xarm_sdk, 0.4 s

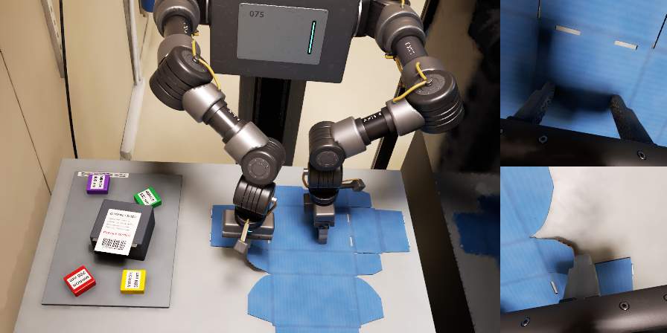R 590 -52 46, 1 -7 -100, 6 -100 7, 0. L 487 137 16, -1 11 -99, 100 6 0, 76. Base. Camera 1313 -53 1191, -65 0 -76, -6 100 5
right.set_servo_cartesian([590.3, -51.8, 46.0, 176.1, -0.1, 3.5])
right.set_gripper_position(0)
left.set_servo_cartesian([487.4, 136.6, 15.7, 179.9, -6.1, 93.4])
left.set_gripper_position(587)
base.move(0.0, 0.0, 0.0)

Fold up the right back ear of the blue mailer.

right.set_servo_cartesian([587.7, -8.4, 66.2, 180.7, 0.0, 3.5])
left.set_servo_cartesian([487.6, 136.5, 8.5, 180.0, -6.0, 93.4])
